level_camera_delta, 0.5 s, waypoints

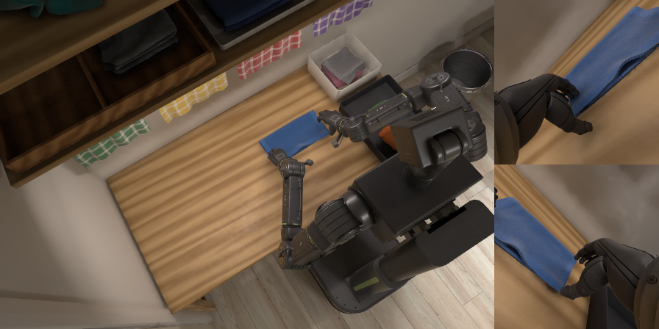R 174 1409 703, -11 98 14, -58 -18 80, 56, tips 13 5 105, 17 73 105, 3 74 105, -11 74 102, -23 75 92. L -5 1465 584, -4 100 6, 47 7 -88, 56, tips 12 -5 105, 18 -74 105, 4 -74 105, -11 -73 103, -23 -75 91. Base. Camera 2288, -9 93 36, 100 10 0

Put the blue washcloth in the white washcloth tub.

R501487501500500500499t500500500i500500500m500500500r500500500l500500500 L510500484500500500501t500500500i500499500m500500500r500500500l500500500
